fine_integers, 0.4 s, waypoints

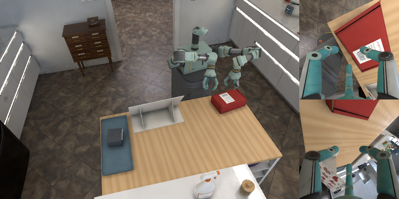R 457 -92 198, 55 -32 -77, 77 -16 61, 60, tips 0 -38 146, 33 19 146, -33 19 147. L 459 129 153, 0 0 -100, 100 1 0, 62, tips 0 39 147, 34 -19 146, -34 -19 146. Base. Camera 1484 -850 1370, -67 17 -72, 32 94 -8
45656,-9245,19838,19783,15047,3383,6011,0,-3806,14644,3288,1894,14640,-3302,1912,14655,45881,12935,15279,22118,22249,42,6199,0,3923,14661,3363,-1948,14631,-3375,-1930,14625,0,0,0

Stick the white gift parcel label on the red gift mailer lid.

45688,-9158,19734,19780,15045,3370,6000,0,-3845,14638,3246,1946,14633,-3319,1909,14649,42357,22861,16409,22155,22283,17,6031,0,3785,14660,3345,-1896,14635,-3364,-1919,14631,-3,-4,1
